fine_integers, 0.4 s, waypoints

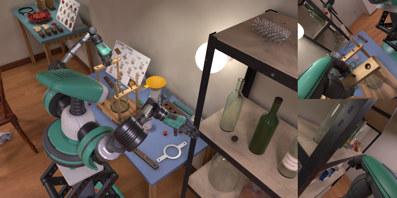R 418 -358 1122, 22 -43 -88, 40 -78 48, 96, tips 15 -12 123, 21 106 124, 4 106 125, -13 107 122, -28 104 102. L 451 441 1088, 9 -4 -100, -7 100 -5, 27, tips 15 -27 124, 23 -69 125, 7 -69 125, -10 -42 56, -22 -42 51. Base. Camera -221 -877 2045, 47 59 -66, 79 -62 1
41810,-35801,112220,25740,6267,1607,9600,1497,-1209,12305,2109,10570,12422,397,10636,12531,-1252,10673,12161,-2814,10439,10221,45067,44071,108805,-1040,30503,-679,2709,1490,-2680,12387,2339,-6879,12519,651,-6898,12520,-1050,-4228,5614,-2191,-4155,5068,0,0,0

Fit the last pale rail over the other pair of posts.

41823,-35815,112160,25762,6294,1505,9600,1492,-1200,12307,2113,10562,12425,393,10631,12533,-1256,10666,12164,-2816,10434,10224,45070,44042,107675,-1047,30488,-682,1256,1680,-4192,11929,2241,-6044,12330,609,-6193,12250,-979,-4174,5658,-2112,-4073,5107,9,-25,-3
